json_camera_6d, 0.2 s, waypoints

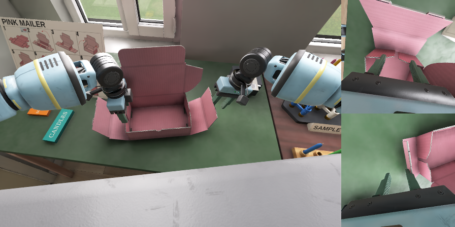R 182 -34 634, -28 53 80, -95 -8 -29, 40. L -172 -7 622, 0 52 85, -7 -85 52, 65. Base. Head -6 58. Camera 604, 0 -54 -84
{"right": {"position": [0.182, -0.034, 0.634], "rotation": [0.092, 0.841, -0.533, -0.954, -0.078, -0.288], "gripper": 0.040}, "left": {"position": [-0.172, -0.007, 0.622], "rotation": [-0.997, 0.061, -0.036, -0.071, -0.850, 0.521], "gripper": 0.065}, "base": [0.000, 0.000, 0.000], "head": [-0.104, 1.007]}

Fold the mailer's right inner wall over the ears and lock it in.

{"right": {"position": [0.157, -0.035, 0.631], "rotation": [0.091, 0.841, -0.534, -0.954, -0.081, -0.290], "gripper": 0.059}, "left": {"position": [-0.173, -0.003, 0.629], "rotation": [-0.998, 0.059, -0.037, -0.069, -0.844, 0.532], "gripper": 0.066}, "base": [0.000, 0.000, 0.000], "head": [-0.104, 1.007]}
